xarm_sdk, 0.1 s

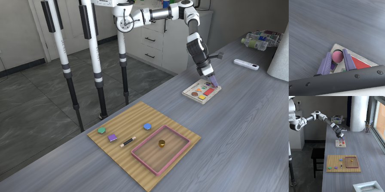R 810 -97 824, 53 21 -82, 35 -94 -1, 31. Base. Camera 838 -1024 1362, -34 73 -59, 91 42 0
arm.set_servo_cartesian([809.5, -96.9, 824.3, -179.5, -34.9, 20.4])
arm.set_gripper_position(241)
base.move(0.0, 0.0, 0.0)

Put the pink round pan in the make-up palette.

arm.set_servo_cartesian([812.9, -95.3, 821.6, -179.5, -34.9, 20.4])
arm.set_gripper_position(195)
base.move(-0.2, 0.2, 0.0)
